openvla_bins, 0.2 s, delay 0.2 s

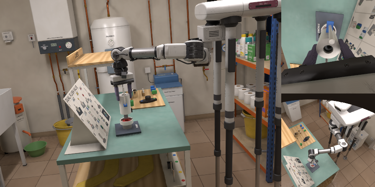R -85 18 1369, 9 96 28, -89 20 -40, 57. Base. Camera 572, -10 -96 -28

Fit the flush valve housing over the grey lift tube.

127 130 128 128 128 128 107 128 128 128
